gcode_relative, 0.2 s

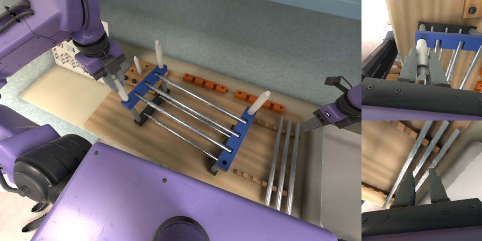R 460 -342 174, 0 0 -100, 59 -81 0, 27. L 316 303 291, -1 0 -100, 94 -34 -1, 21. Base. Head 20 64. Camera 108 21 634, 41 15 -90, 34 -94 0

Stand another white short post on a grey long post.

T2 G91 G1 X-0.2 Y-0.1 Z-2.2 A-0.3 B-0.6 C0.0 S0.0
